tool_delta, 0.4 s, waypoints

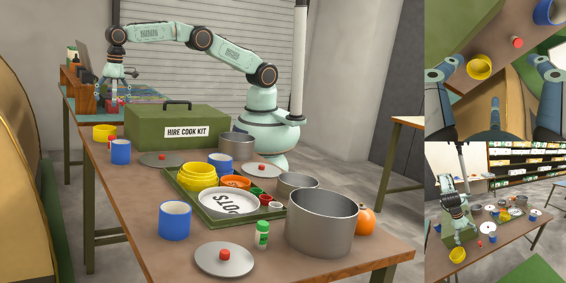R -372 297 1475, -3 100 -1, -68 -2 -73, 121, tips 0 -68 147, 59 34 147, -59 34 147. Base. Camera 490, 3 28 96, 100 -9 0

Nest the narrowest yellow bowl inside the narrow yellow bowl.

R423482546500499511501t500499500i501499500m499500500
